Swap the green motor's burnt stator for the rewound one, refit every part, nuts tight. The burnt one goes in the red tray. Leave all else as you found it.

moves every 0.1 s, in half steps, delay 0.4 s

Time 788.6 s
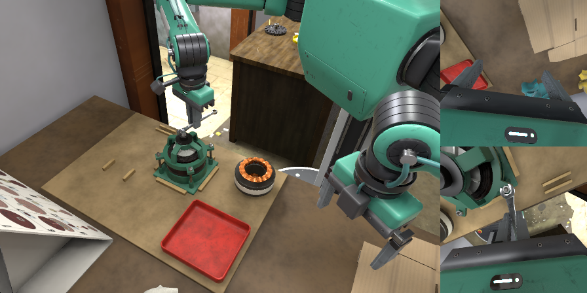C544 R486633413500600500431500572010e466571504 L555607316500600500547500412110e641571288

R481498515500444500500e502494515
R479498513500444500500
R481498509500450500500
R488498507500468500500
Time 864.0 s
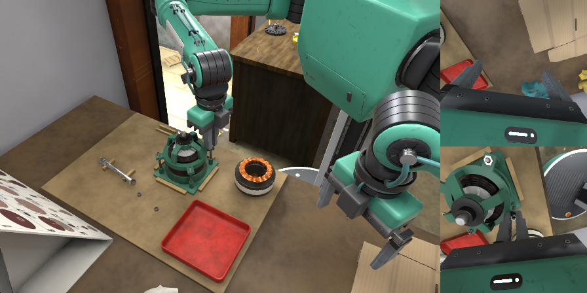C544 R497632392500600500547500588009e467572480 L555607316500600500547500412110e641572288

R504498501501386498500
R504498501501386498500
R504498501501386498500e501502496
R503498503501386498500 Le496502499
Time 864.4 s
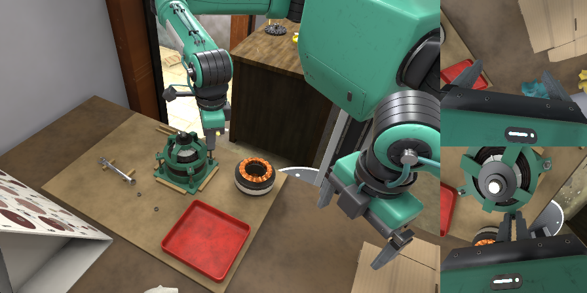C544 R497632392500600500464500593009e467572480 L555607316500600500547500412110e641572288

R503498503500386500500
R503498503498394499500
R503498503499434498500
R501498502501478498500
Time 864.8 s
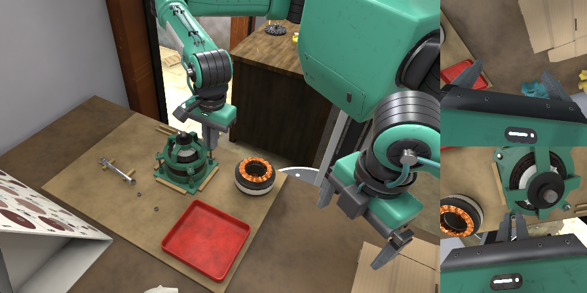C544 R498632392500600500409500542009e467572480 L555607316500600500547500412110e641572288

hold
R501498502500500500500
hold
R501498502500502500508
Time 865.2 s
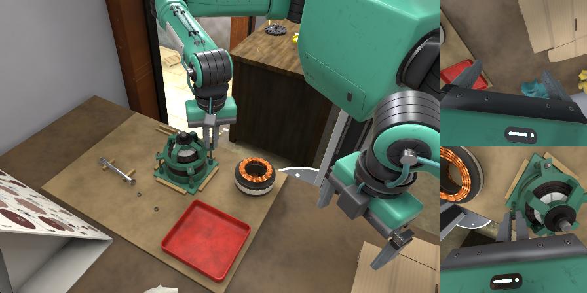C544 R498632392500600500402500481009e467573480 L555607316500600500547500412110e641572288

R501498502500506500500
R501498502500518500500
R501498502500556500500
R501498502500594500500e501496498
R501498502499608502500
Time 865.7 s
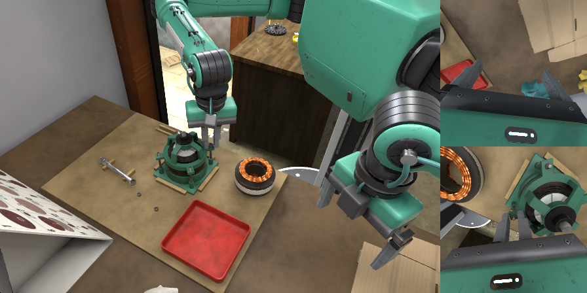C544 R498632392500600500401500483017e467573480 L555607316500600500547500412110e641572288

R501498502499610502500
R501498502500612500500e501498498
R501498504500614500500
R501498504499612502500
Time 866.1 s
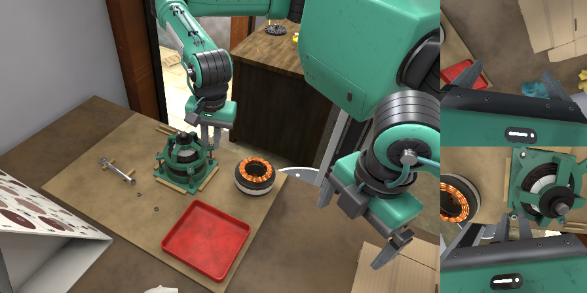C544 R498632392500600500405500533017e467573480 L555607316500600500547500412110e641572288

R501498502499612502500e501496496
R501498502500614500500
R501498502500612500500
R499500502500612500500e501496498
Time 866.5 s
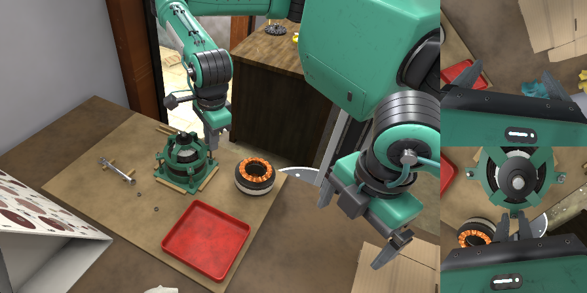C544 R498632392500600500473500596017e467572480 L555607316500600500547500412110e641572288

R499498502500614500500
R501498502499612502500
R501500502499612502500e501496496
R501498502500612500500
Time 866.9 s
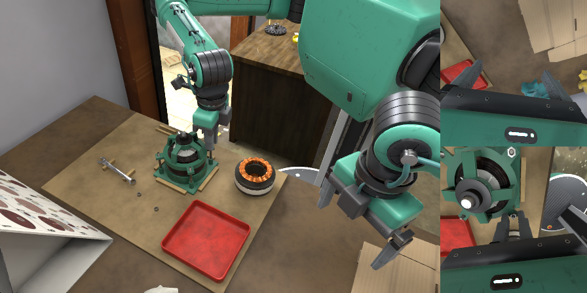C544 R498632392500600500556500583017e467571480 L555607316500600500547500412110e641572288

R501498502500612500500
R501498502500614500500e501496498
R501498502500614500500
R501498502499612502500
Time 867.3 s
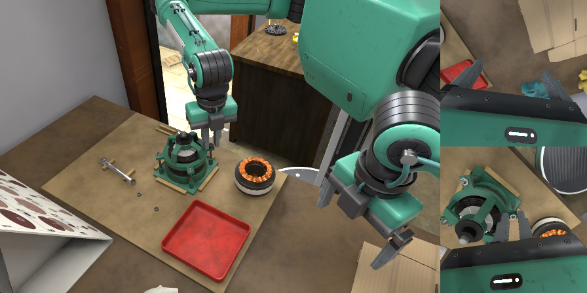C544 R498632392500600500597500523017e467571480 L555607316500600500547500412110e641572288

R501498502499612502500
R501498502500612500500e500494500
R501498502498612499500
R501498502499612502500
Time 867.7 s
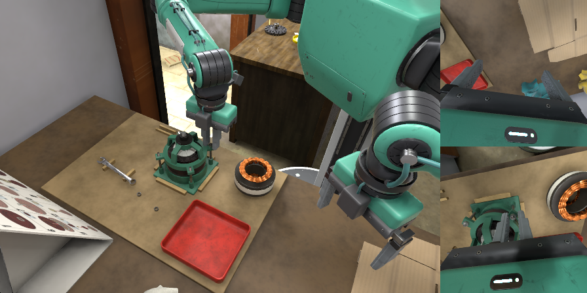C544 R498632392500600500581500441017e467570480 L555607316500600500547500412110e641572288

R501500504500606500491e501498498
R501500502500566500500
R501498502500516500500
R501498502500458500500
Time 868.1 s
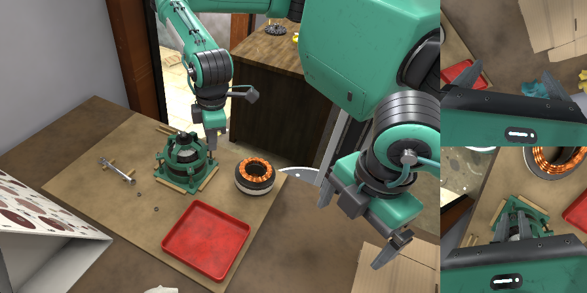C544 R498632392500600500497500400017e468569479 L555607316500600500547500412110e641572288

R501498502498410499500e500504500
R501498502498388499500
R501498502500384500500
R502498501500386500500e501504498
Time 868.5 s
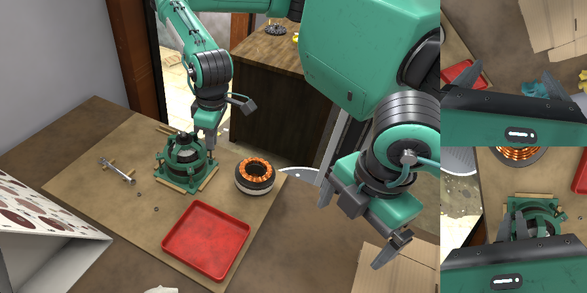C544 R498632392500600500474500403009e468568479 L555607316500600500547500412110e641571288

R502498501500388500500
R502498501500386500500
R502498501501386498500e498508499
R502498501501384498500
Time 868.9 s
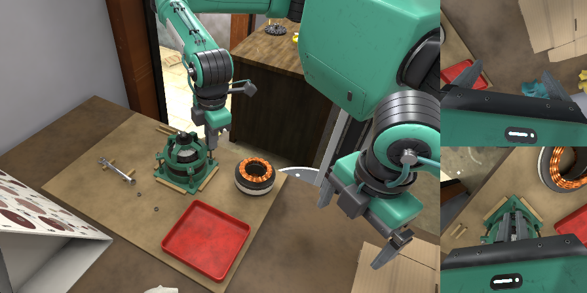C544 R498632392500600500554500416009e467569480 L555607316500600500547500412110e641572288

R502498499498384499500e501500496
R502498499498386499500
R504498499499386498500
R504498499499386498500
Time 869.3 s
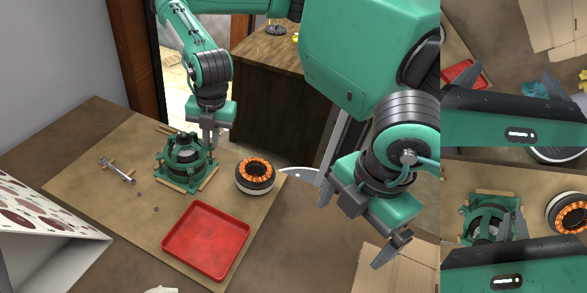C544 R498632392500600501600500498009e467570480 L555607316500600500547500412110e641571288

R504498499498386499500e501500496
R504498499500386500500
R504498499501386498500
R504498501499386498500
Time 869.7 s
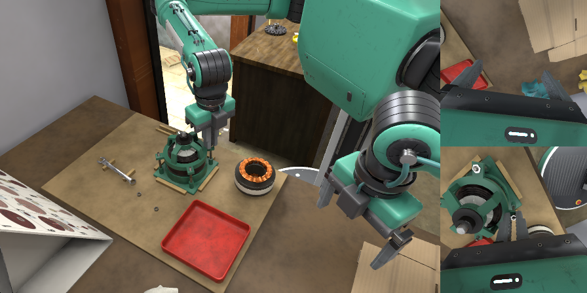C544 R497632392500600500566500575009e467572480 L555607316500600500547500412110e641572288

R506498502499386498500e500502500
R506498502499386498500
R506498502499384498500
R504498501501386498500e501502496
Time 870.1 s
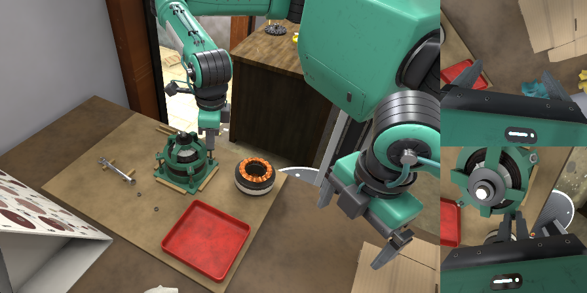C544 R497632392500600500485500599009e467572480 L555607316500600500547500412110e641572288

R503498503500386500500 Le494496500
R503498503499386498500
R503498503499394498500
R503498503500436500500
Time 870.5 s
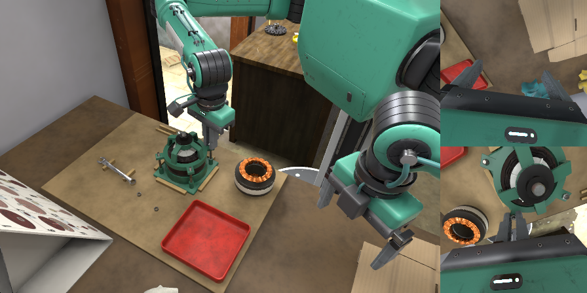C544 R498632392500600500414500552009e467572480 L555607316500600500547500412110e641573288

R503498503500478500500
hold
hold
R501498502500506500508
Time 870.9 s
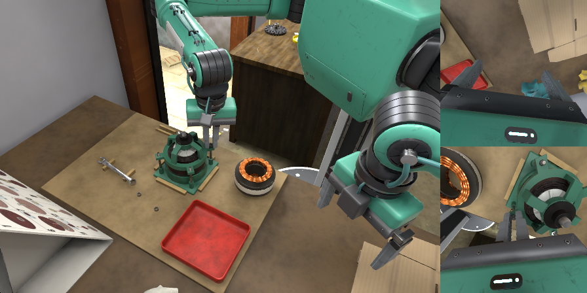C544 R498632391500600500401499483009e467573480 L555607316500600500547500412110e641572288

R501498502500520500500
R501498502500556500500
R501500504500594500500e501496498
R501500504500610500500
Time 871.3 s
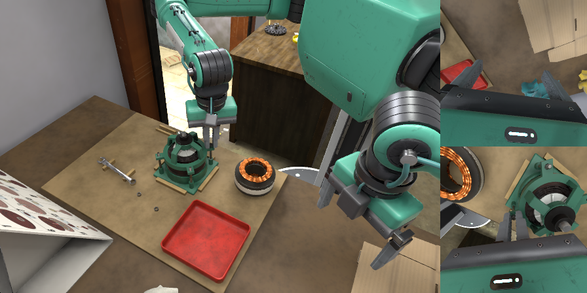C544 R498632391500600500402500483016e467573480 L555607316500600500547500412110e641572288

R501498502500612500500
R501498502500612500500
R501498502499614502500e501496498
R501498502499612502500
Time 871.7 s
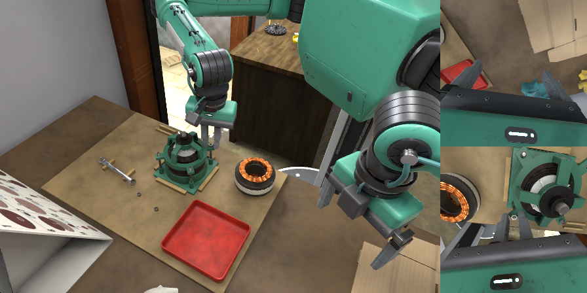C544 R498632392500600500410500543017e467572480 L555607316500600500547500412110e641571288

R501498502500612500500
R499498502500612500500e500496500
R499498502499612502500
R501498502499612502500
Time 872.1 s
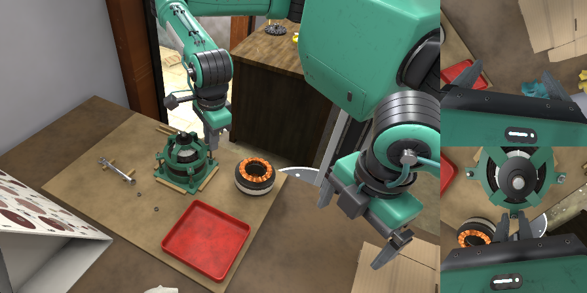C544 R498632392500600500473500596017e467572480 L555607316500600500547500412110e641571288

R501498502500614500500e501498498
R501498502500614500500
R501498502500612500500
R501500502500612500500e500496500
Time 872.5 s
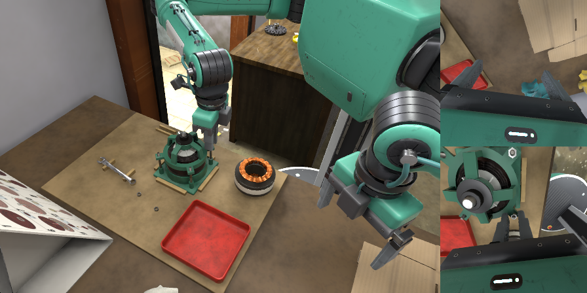C544 R498632392500600500555500584017e467572480 L555607316500600500547500412110e641572288

R501500504499614502500
R501498502499612502500
R501498502500612500500e501494498
R501498502500612500500
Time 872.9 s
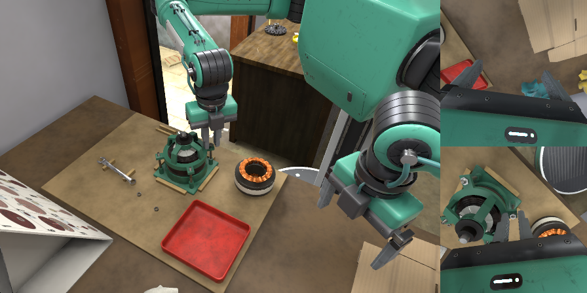C544 R498632392500600500597500523017e467571480 L555607316500600500547500412110e641572288

R501498502500612500500
R501498502500612500500
R499498502499612502500e500494500
R501498502499612502500
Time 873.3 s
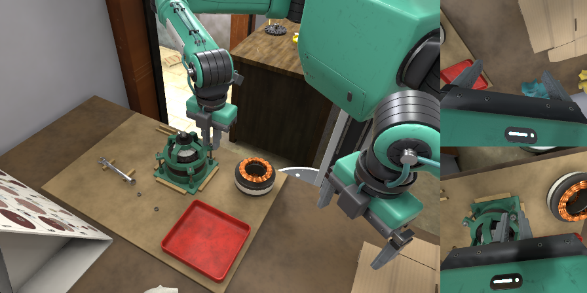C544 R498632392500600500574500433017e467569480 L555607316500600500547500412110e641571288

R501498502500606500491
R501500502498568499500e500498500
R499498502498518499500
R501498502500458500500
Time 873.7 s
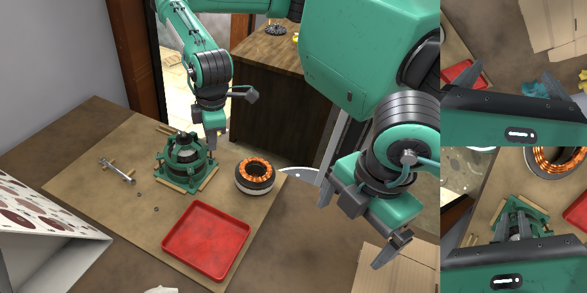C544 R498632392500600500498500400017e468568479 L555607316500600500547500412110e641571288

R501498502500408500497
R499498502500388500500e500502500
R499498502500386500500
R499498502500384500500
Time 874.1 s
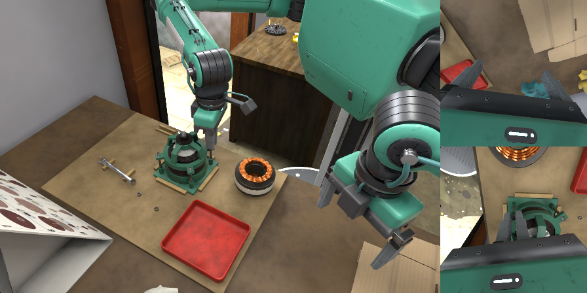C544 R498632392500600500482500402009e468568480 L555607316500600500547500412110e641571288

R500498500498384499500e500504500
R500498500498386499500
R500498500500386500500
R502498499500386500500e499508498
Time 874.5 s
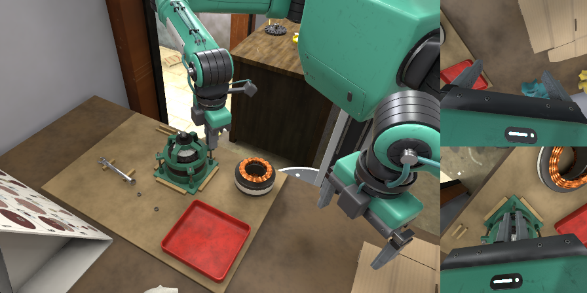C544 R498632392500600500563500422009e467570480 L555607316500600500547500412110e641572288

R502498499498386499500 Le498496499
R502498499498386499500e501502496
R502498499500384500500
R504498499498384499500
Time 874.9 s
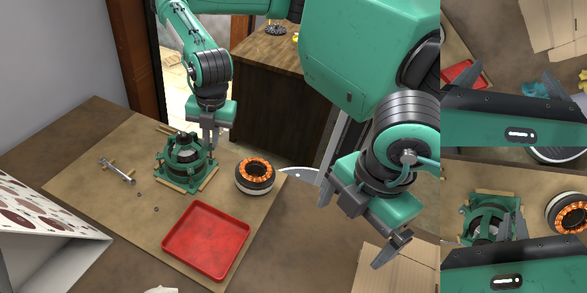C544 R498632392500600501600500498009e467570480 L555607316500600500547500412110e641571288

R504498499499384498500e501504498
R504498499501384498500
R506498500501386498500
R506498500499386498500e498506499
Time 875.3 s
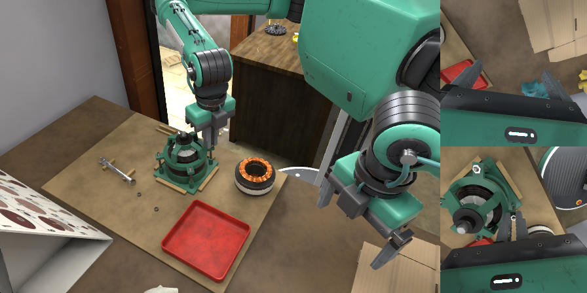C544 R497632392499600500566500575009e467571480 L555607316500600500547500412110e641571288

R506498502499386498500 Le496498499
R506498502499384498500e499504502
R506498502501384498500
R505498504501384498500
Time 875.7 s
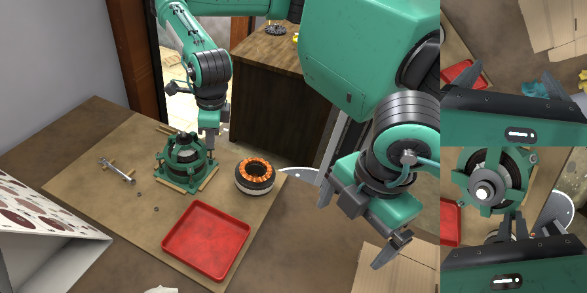C544 R497632392500600500485500599009e467572480 L555607316500600500547500412110e641571288

R505498504501384498500e501504498
R503498503501386498500 Le498496499
R503498503501394498500
R503498505498434499500
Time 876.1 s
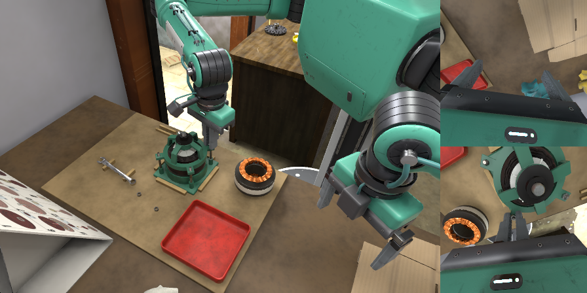C544 R498632391500600500414500552009e467573480 L555607316500600500547500412110e641572288

R503498505500478500500
hold
hold
R501498504500506500508
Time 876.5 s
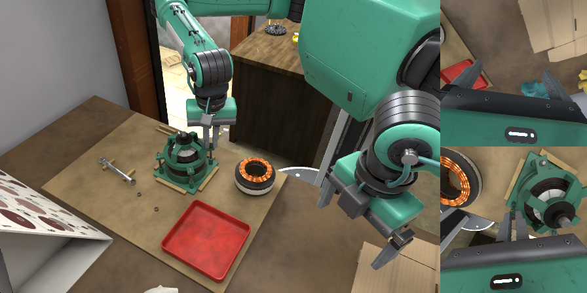C544 R498632391500600499402500483009e467573480 L555607316500600500547500412110e641571288

R501498502500518500500
R501498502500554500500
R501500502500590500500e501498496
R501500502500606500500
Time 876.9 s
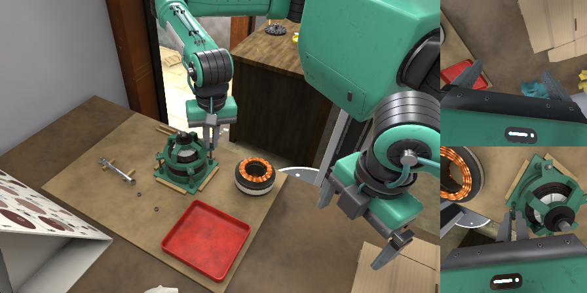C544 R498632391500600500402499482017e467573480 L555607316500600500547500412110e641571288

R501498502500608500500
R501496502500608500500e501496498
R501498504499608502500
R501498502499608502500
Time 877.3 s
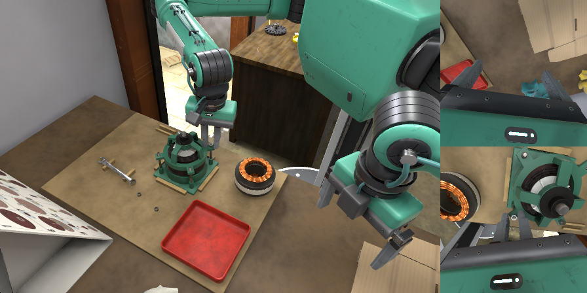C544 R498632392500600500408500539017e467573480 L555607316500600500547500412110e641572288

R501498502500608500500
R499498502500608500500e501494498
R499500502500608500500
R501498502499608502500
